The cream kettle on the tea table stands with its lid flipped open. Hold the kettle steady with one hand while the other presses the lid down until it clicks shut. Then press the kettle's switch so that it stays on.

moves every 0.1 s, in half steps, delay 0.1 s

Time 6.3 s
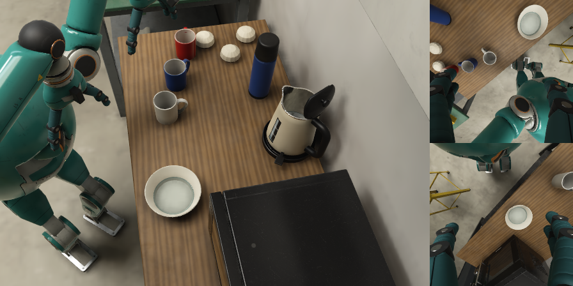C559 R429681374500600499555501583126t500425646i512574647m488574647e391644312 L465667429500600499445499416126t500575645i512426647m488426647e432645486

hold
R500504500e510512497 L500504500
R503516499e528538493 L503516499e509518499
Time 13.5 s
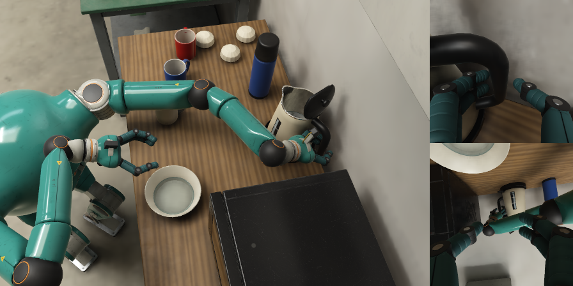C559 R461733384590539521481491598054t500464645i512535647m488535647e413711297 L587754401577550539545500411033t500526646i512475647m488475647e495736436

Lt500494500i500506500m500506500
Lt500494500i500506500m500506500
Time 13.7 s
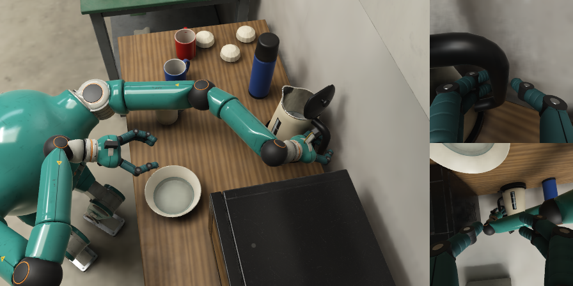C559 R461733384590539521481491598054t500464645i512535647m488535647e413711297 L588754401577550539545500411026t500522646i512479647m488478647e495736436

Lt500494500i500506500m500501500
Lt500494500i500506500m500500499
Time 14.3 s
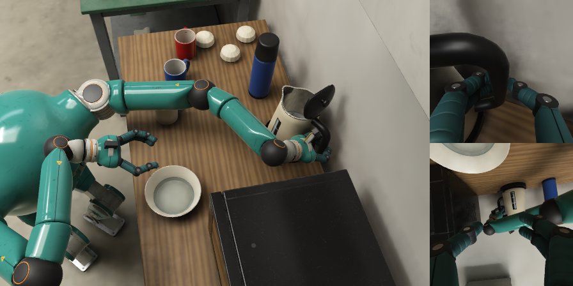C559 R461733384590539521481491598054t500464645i512535647m488535647e413711297 L588754401577550539545500411014t500514646i512486648m488480647e495736436

L483498489500508500500t500472483i500521489m500525489
L469498485500512500500i500517492m500525490
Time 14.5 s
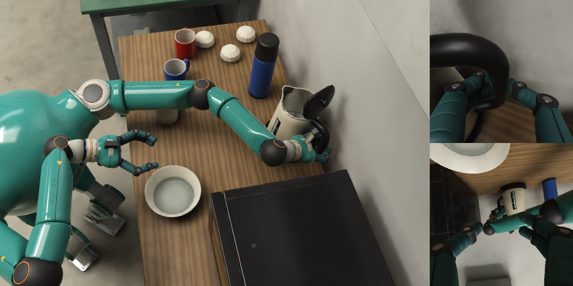C559 R461733384590539521481491598054t500464645i512535647m488535647e413711297 L588754401578550538544500410008t500511645i512490645m488482646e495736436

L459498483500516500500t500487493m500511496
L450498484500518500500i500512495
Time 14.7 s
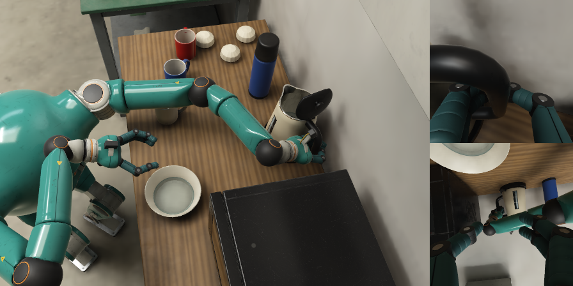C559 R461733384590539521481491598054t500464645i512535647m488535647e413711297 L585754399579550535540500408000t500500639i512497642m488495642e495736439

L445498487500520500500t500489494i500510496m500508496
L442498490500522500500t500492497i500507498m500506498
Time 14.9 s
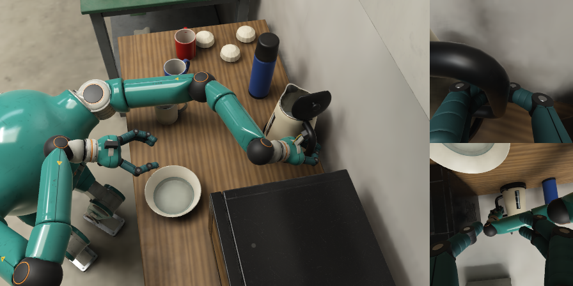C559 R461733384590539521481491598054t500464645i512535647m488535647e413711297 L580754397582550529534500406000t500500640i512497642m488495643e495736444

R500500500 L442498496500522500500t500496498i500504499m500502499
L442500503500522500500t500496499m500502500
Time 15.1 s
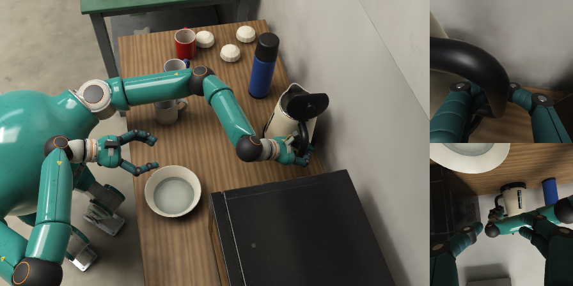C559 R461733384590539521481491598054t500464645i512535647m488535647e413711297 L574754396584550523526500403000t500501641i512497643m488495643e494735450

L440500508499522502500t500495498i500505499m500503499
L442500513501522503500
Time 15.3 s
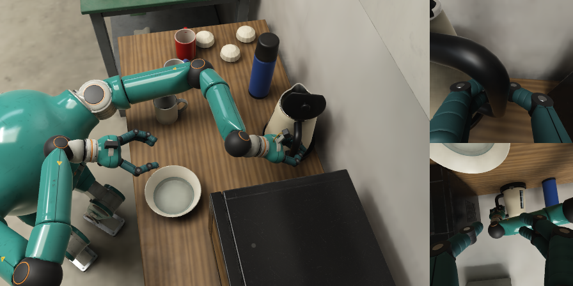C559 R461733384590539521481491598054t500464645i512535647m488535647e413711297 L567754396586549516518500402000t500502641i512496644m488494644e492735457

L445500518502522501500t500492497i500506498m500505498
L446500525500522500500t500494497i500505498m500504498
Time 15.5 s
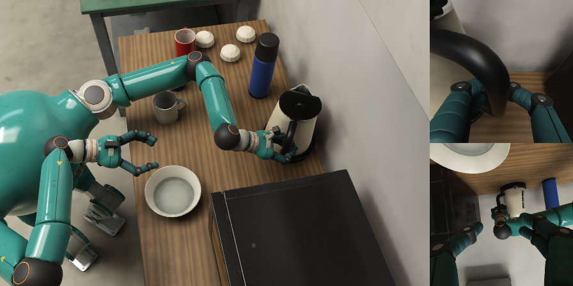C559 R461733384590539521481491598054t500464645i512535647m488535647e413711297 L561754397586550509510500400000t500502642i512496644m488494644e490733464

L449498531499522502500t500492496i500507497m500506497
L456498533499520502500t500493497i500506498m500505498
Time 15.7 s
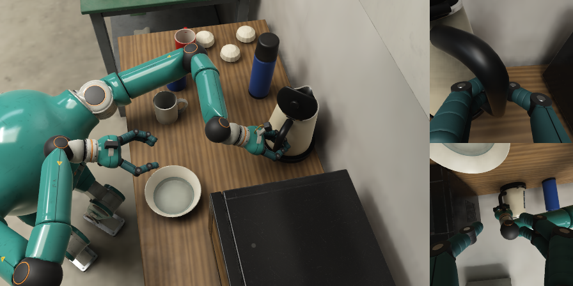C559 R461733384590539521481491598054t500464645i512535647m488535647e413711297 L555754399587549501501500400000t500501642i512496645m488494644e486732471

L463498531500518500500
L472500526500514500500t500491495i500509496m500507497
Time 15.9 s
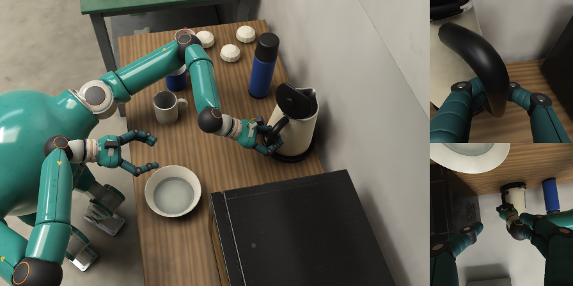C559 R461733384590539521481491598054t500464645i512535647m488535647e413711297 L551754403587550495494500400000t500501642i512496645m488494644e482729479

L481500519499510502500t500488493i500511495m500510496
L490500511499506502500t500486491i500513493m500512494
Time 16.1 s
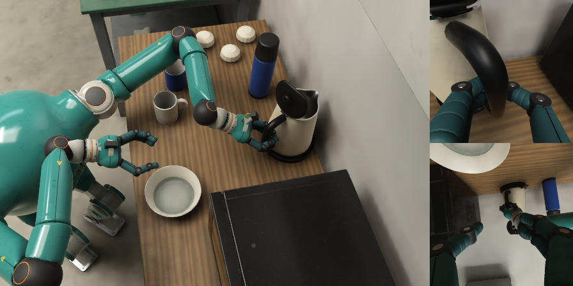C559 R461733384590539521481491598054t500464645i512535647m488535647e413711297 L548754406586549490488500401000t500501642i512496645m488494645e477727484

Lt500484489i500514492m500513493
Lt500482488i500516491m500515492
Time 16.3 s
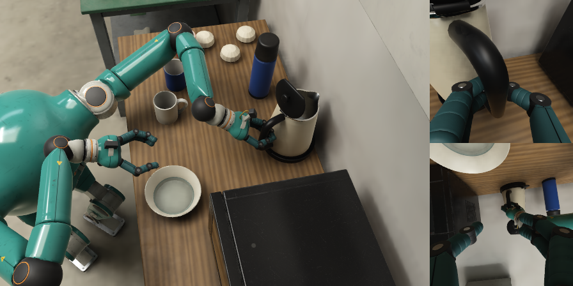C559 R461733384590539521481491598054t500464645i512535647m488535647e413711297 L546754407586550488486500401000t500500642i512497645m488495645e475726486

L498498499t500481487i500517491m500516491
Lt500486491i500512494m500512494
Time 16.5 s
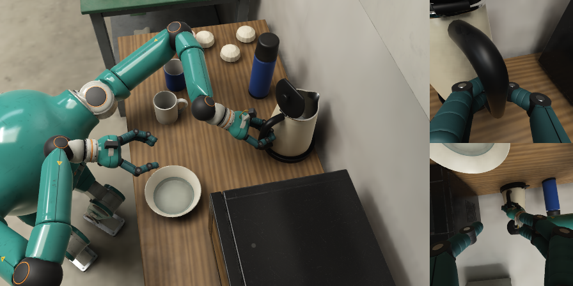C559 R461733384590539521481491598054t500464645i512535647m488535647e413711297 L546754407586550487485500401000t500499641i512498644m488495644e475726486

Lt500495497i500504498m500504498
R500500500501500498500 L497498501t500501500i500499500m500499500
